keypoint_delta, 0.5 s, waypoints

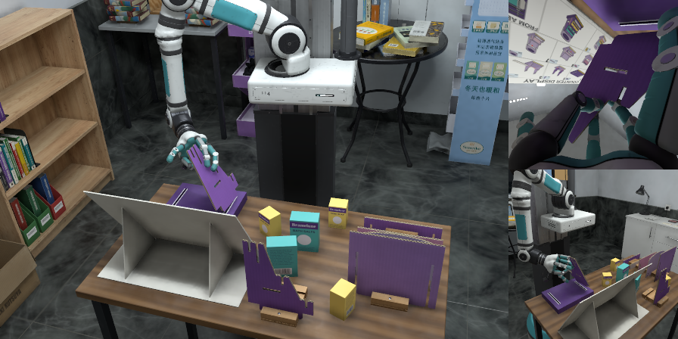R -209 868 1359, 37 27 -89, 80 -58 15, 30, tips 0 14 132, 110 -36 130, 15 23 150, -15 23 150, -110 -36 130. Base. Camera 1035, -3 54 84, 100 6 0

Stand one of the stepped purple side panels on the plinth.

R498504503506500503484519497t500502499i501500499m495489496r505490496l499500499
